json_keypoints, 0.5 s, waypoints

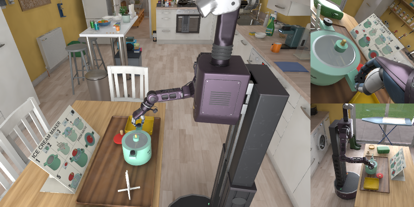R 430 -252 151, -1 -1 -100, 89 46 -1, 20, tips 12 23 104, 19 56 105, 6 55 105, -8 34 49, -18 33 44. Base. Camera 164 677 956, 14 -82 -56, -99 -16 -2
{"arm": {"points": [430.2, -250.8, 271.4, 411.9, -261.5, 151.7, 447.2, -243.4, 151.2], "thumb": [12.1, 23.0, 104.1], "index": [19.3, 56.1, 105.2], "middle": [5.6, 54.5, 105.4], "ring": [-8.1, 33.7, 48.9], "little": [-17.8, 33.4, 44.2]}, "base": [0.0, 0.0, 0.000]}

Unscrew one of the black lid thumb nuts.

{"arm": {"points": [429.1, -252.5, 271.8, 429.4, -265.2, 151.8, 427.8, -240.7, 151.7], "thumb": [13.4, 36.5, 100.3], "index": [19.4, 47.4, 103.3], "middle": [5.4, 46.3, 102.3], "ring": [-8.1, 34.7, 47.7], "little": [-17.7, 34.4, 43.0]}, "base": [-0.1, 0.1, 0.000]}
